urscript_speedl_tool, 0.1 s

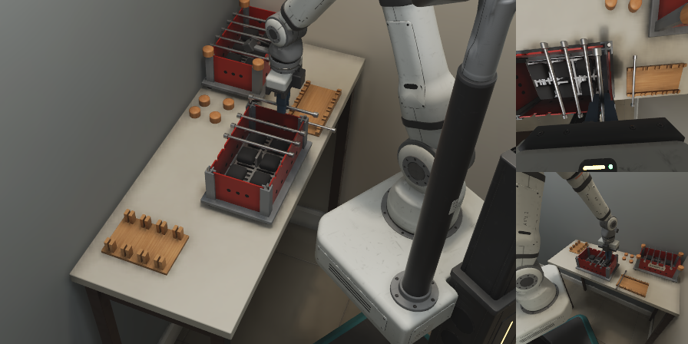R 60 1120 1244, 0 100 1, 38 0 92, 7. Base. Camera 1271, 0 73 68, 100 0 0

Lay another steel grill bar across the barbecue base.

speedl(in_tool([0.034, -0.222, -0.009, 0.00, 0.00, 0.00]), a=5)
rq_move(255)
set_base([0.000, 0.000, 0.00])
